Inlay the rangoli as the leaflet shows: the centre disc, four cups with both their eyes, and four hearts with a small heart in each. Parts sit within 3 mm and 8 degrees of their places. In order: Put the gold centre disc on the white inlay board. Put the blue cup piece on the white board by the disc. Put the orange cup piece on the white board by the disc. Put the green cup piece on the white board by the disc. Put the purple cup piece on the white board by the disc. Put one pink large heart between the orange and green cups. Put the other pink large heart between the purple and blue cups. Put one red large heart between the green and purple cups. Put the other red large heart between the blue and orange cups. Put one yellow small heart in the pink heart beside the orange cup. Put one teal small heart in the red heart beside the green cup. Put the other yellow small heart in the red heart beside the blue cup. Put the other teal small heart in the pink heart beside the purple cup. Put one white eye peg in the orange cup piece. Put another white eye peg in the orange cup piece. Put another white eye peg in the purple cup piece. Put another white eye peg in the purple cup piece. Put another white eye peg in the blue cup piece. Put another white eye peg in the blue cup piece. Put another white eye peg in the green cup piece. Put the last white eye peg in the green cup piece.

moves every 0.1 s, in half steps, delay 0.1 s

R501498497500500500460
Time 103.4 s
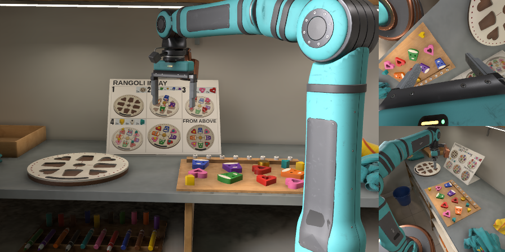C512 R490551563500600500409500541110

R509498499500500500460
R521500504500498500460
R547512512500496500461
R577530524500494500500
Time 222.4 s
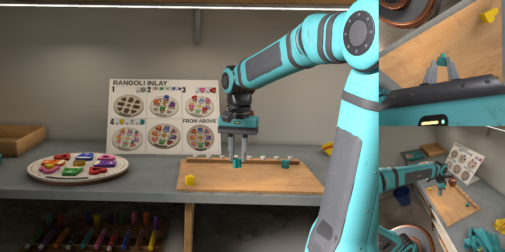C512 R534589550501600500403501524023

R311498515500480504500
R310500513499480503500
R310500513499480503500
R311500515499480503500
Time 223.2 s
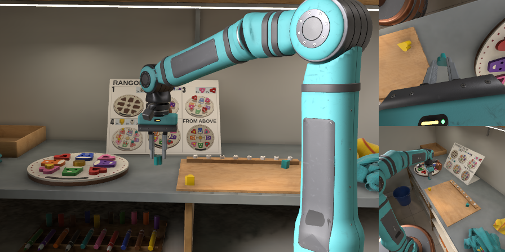C512 R476589555501600500400501502023

R313506514501480502500
R326510513499480503500
R342512512499482503500
R377510508499486503500
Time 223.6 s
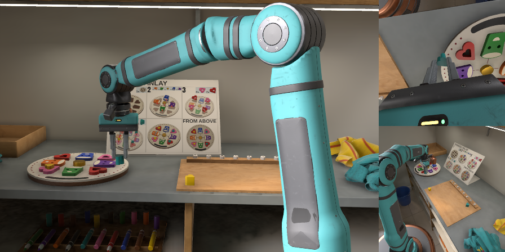C512 R448590557501600500400501491023

R411508507
R448504503501494502500
hold
hold
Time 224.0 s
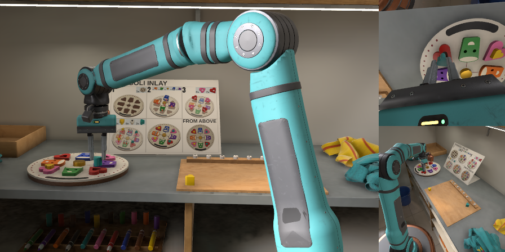C512 R433591558500600500401500486023

hold
hold
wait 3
R500504500500502500500
R500510500
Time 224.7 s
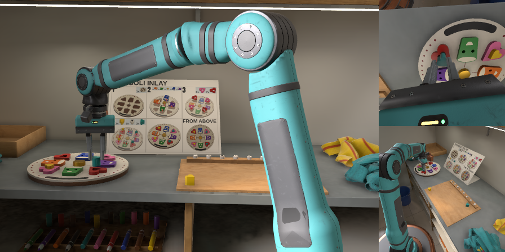C512 R433591558500600500401500485023

R500514500
R501516497
R501514497
R501514497
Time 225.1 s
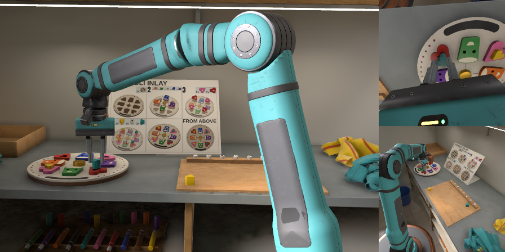C512 R433594558500600500401500486023

hold
hold
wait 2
R501502497
R501508497
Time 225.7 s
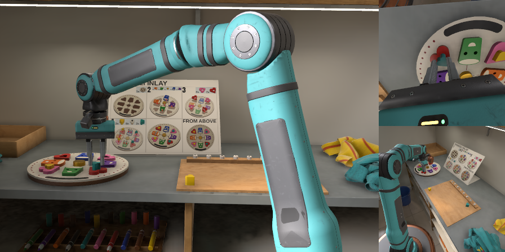C512 R433596558500600500401500486023

R501514497
R502514499
hold
R502504499500500500510
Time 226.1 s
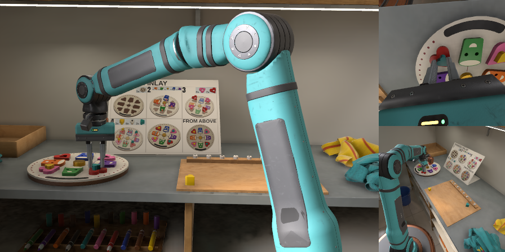C512 R433598558500600500401500486023

R501500497500500500508
hold
hold
R501496497
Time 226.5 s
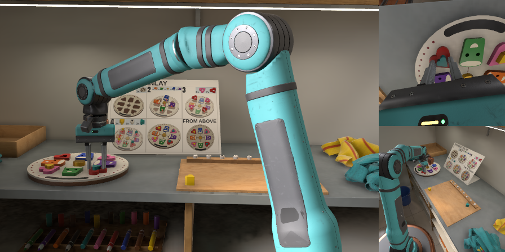C512 R433598558500600500401500486031

R501488497
R502480496
R505470497
R513466495
R533470489500498500500
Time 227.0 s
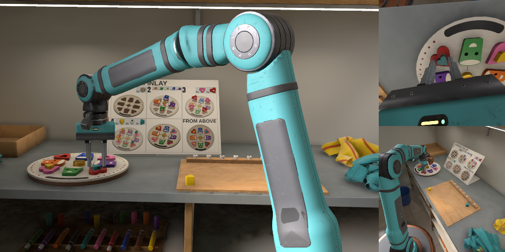C512 R433596558500600500401500486031

R560476483500496500500
R596486473500494500500
R624490466500492500500
R646494460500490500500
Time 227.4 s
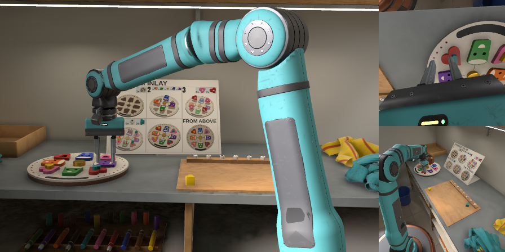C512 R443593556500600500401500484031

R656496456500488500500
R660498456500488500500
R663498457502488499500
R663500457502490499500
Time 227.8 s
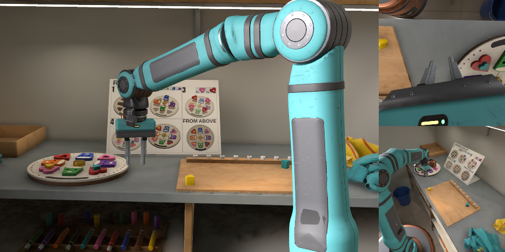C512 R466592550499600500402499478031

R660500456501490497500
R649502458499490498500
R634504462499490498500
R604504471
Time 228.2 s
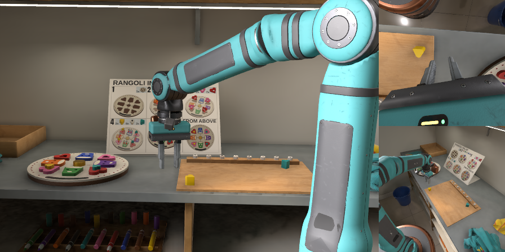C512 R493593543499600500404499472031

R574502479502494499500
R542500489
hold
hold
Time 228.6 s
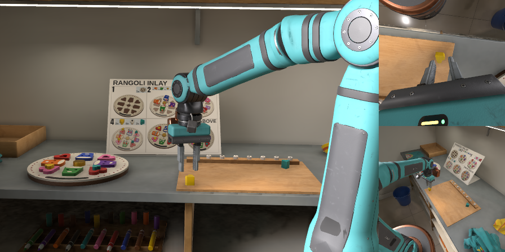C512 R502594541499600500405500470031

hold
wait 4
R501508497
R501516497
R501526497
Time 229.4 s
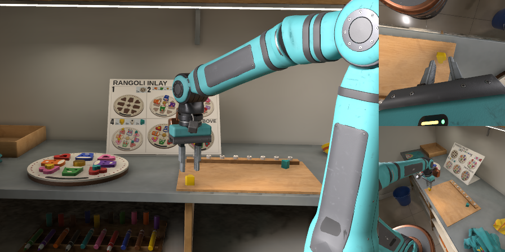C512 R503594541500600500405500470031

R499528498
R501524497
R501518497500498500497
hold
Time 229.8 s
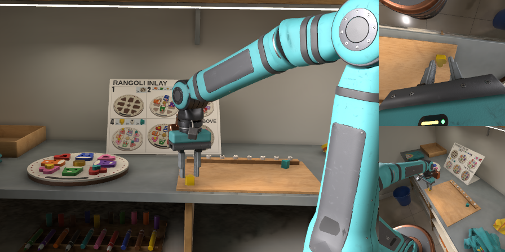C512 R503599541500600500405500469028

R502504499500500500497
hold
R501498497500500500497
hold
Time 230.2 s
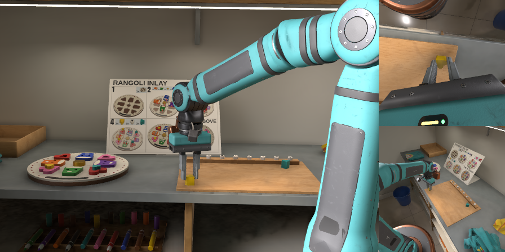C512 R503600541500600500405500469023

R499494498
R499486498
R496474500
R482456509500502500500
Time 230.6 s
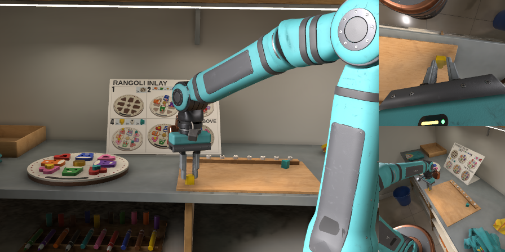C512 R502598541500600500405500469023

R462446518
R428446536500504500500
R393456552500506500500
R365470566500506500500
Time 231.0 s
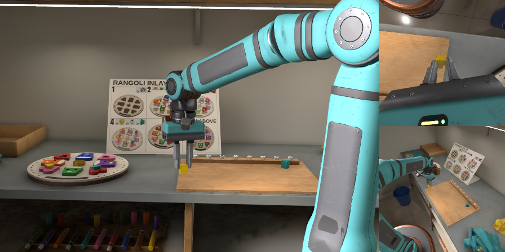C512 R496591544500600500405500470023

R347484575500508500500
R340492579500508500500
R338498580500508500500
R338498580501508502500
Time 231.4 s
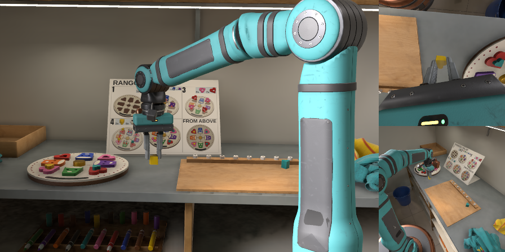C512 R470589557501600500403501475023

R336498581501508502500
R336498581501508502500
R336498581501508502500
R336500581501508502500
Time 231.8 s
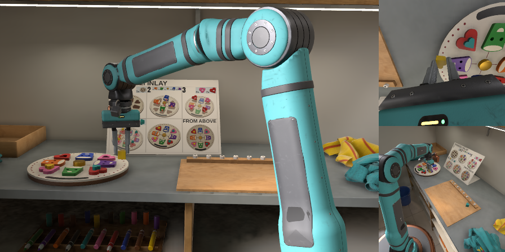C512 R444589570501600500402501479023

R336500581501508502500
R336502581501508502500
R340504579
R348508574501506502500
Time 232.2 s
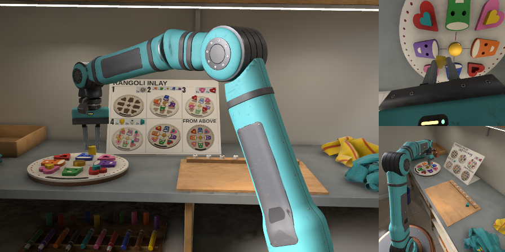C512 R419589583501600500402501483023

R365510566501506502500
R398510551
R428506536501504502500
R460502519
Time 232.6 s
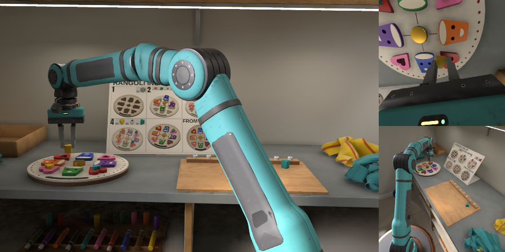C512 R401591592501600500401501485023

hold
hold
hold
hold
hold
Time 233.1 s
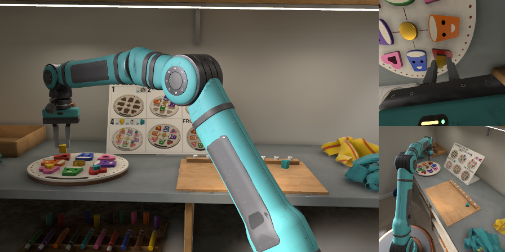C512 R398591594500600500401500486023

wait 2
R501502497
R501508497
R501514497
R501516497
R501514497
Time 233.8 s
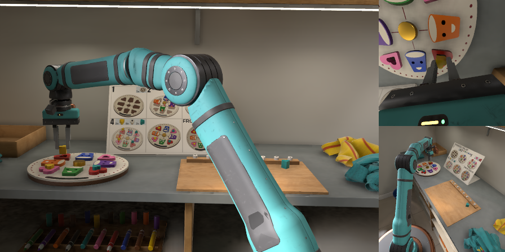C512 R398593594500600500401500486023

R501512497
R501508497
hold
hold
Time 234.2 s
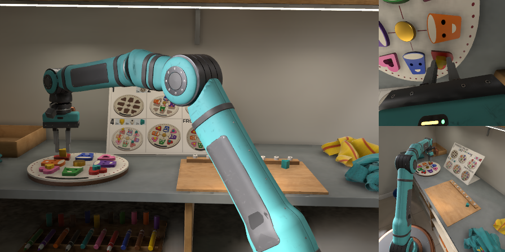C512 R398595594500600501401500486023

R501494497
R501486497
R501480497
R502480499
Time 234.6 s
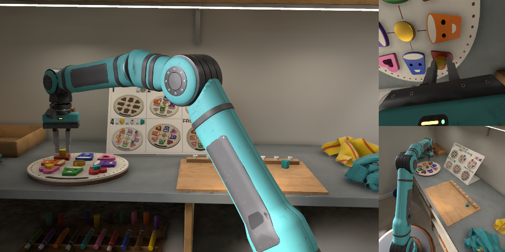C512 R398595594500600500401500486023

hold
hold
R501496497
hold
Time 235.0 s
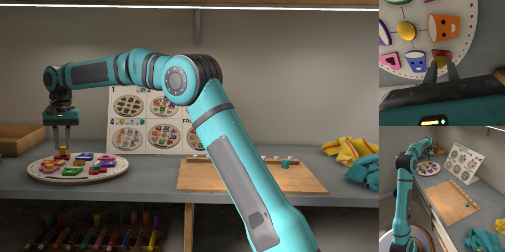C512 R398593594500600500401500486023

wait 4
R502500499
R502504499
R502506499500502500500
R501508497
R501510497
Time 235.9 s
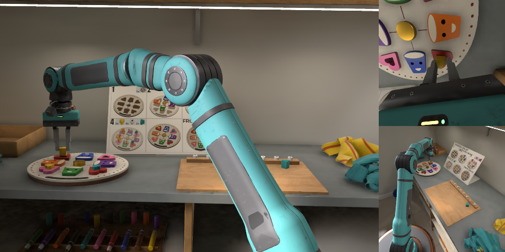C512 R398594594500600500401500486023

R501510497
R501508497
hold
hold
